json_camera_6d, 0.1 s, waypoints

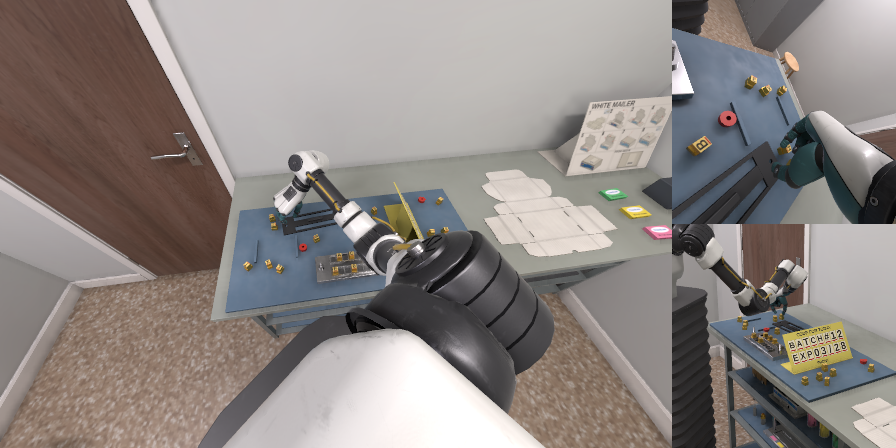R -161 -20 785, -15 47 87, -74 52 -41, 14, tips 14 26 124, 15 67 125, 6 44 73, -10 40 66, -22 39 60. Base. Head -46 53. Camera 1548, 0 -60 -80
{"arm": {"position": [-0.161, -0.020, 0.785], "rotation": [0.650, 0.710, -0.272, -0.745, 0.523, -0.414], "gripper": 0.014, "thumb": [0.014, 0.026, 0.124], "index": [0.015, 0.067, 0.125], "middle": [0.006, 0.044, 0.073], "ring": [-0.010, 0.040, 0.066], "little": [-0.022, 0.039, 0.060]}, "base": [0.000, 0.000, 0.000], "head": [-0.800, 0.921]}

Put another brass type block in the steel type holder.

{"arm": {"position": [-0.227, -0.043, 0.814], "rotation": [0.402, 0.824, -0.399, -0.912, 0.323, -0.251], "gripper": 0.014, "thumb": [0.015, 0.026, 0.124], "index": [0.015, 0.067, 0.125], "middle": [0.006, 0.044, 0.073], "ring": [-0.010, 0.040, 0.066], "little": [-0.021, 0.039, 0.060]}, "base": [0.000, 0.000, 0.001], "head": [-0.797, 0.920]}
